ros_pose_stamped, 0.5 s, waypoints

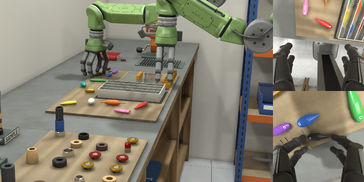R 677 -304 825, 5 -2 -100, 49 87 0, 63, tips 18 -40 146, 18 39 147, -18 39 147, -18 -39 146. L 364 135 937, 0 0 -100, 0 -100 0, 126, tips 18 74 147, 18 -74 147, -18 -74 147, -18 74 147. Base. Camera 320 1562 1262, 9 -96 -26, -99 -10 3
right_pose: {position: {x: 0.6767, y: -0.3038, z: 0.8247}, orientation: {x: 0.251, y: 0.968, z: -0.005, w: 0.026}}
right_gripper: {position: 0.0629}
right_thumb: {thumb_x: 0.0184, thumb_y: -0.0397, thumb_z: 0.1464}
right_index: {index_x: 0.0184, index_y: 0.0392, index_z: 0.1465}
right_middle: {middle_x: -0.0184, middle_y: 0.0392, middle_z: 0.1465}
right_ring: {ring_x: -0.0184, ring_y: -0.0392, ring_z: 0.1463}
left_pose: {position: {x: 0.3643, y: 0.1350, z: 0.9371}, orientation: {x: 1.000, y: 0.000, z: 0.001, w: 0.000}}
left_gripper: {position: 0.1261}
left_thumb: {thumb_x: 0.0184, thumb_y: 0.0740, thumb_z: 0.1466}
left_index: {index_x: 0.0184, index_y: -0.0741, index_z: 0.1465}
left_middle: {middle_x: -0.0184, middle_y: -0.0741, middle_z: 0.1465}
left_ring: {ring_x: -0.0184, ring_y: 0.0741, ring_z: 0.1465}
base: {forward: 0.0000, left: 0.0000, turn_left: 0.000}

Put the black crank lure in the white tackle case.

right_pose: {position: {x: 0.6761, y: -0.3035, z: 0.8225}, orientation: {x: 0.250, y: 0.968, z: -0.008, w: 0.029}}
right_gripper: {position: 0.0587}
right_thumb: {thumb_x: 0.0184, thumb_y: -0.0367, thumb_z: 0.1464}
right_index: {index_x: 0.0184, index_y: 0.0361, index_z: 0.1462}
right_middle: {middle_x: -0.0184, middle_y: 0.0362, middle_z: 0.1465}
right_ring: {ring_x: -0.0184, ring_y: -0.0362, ring_z: 0.1463}
left_pose: {position: {x: 0.3639, y: 0.1349, z: 0.9373}, orientation: {x: 1.000, y: 0.000, z: 0.001, w: 0.000}}
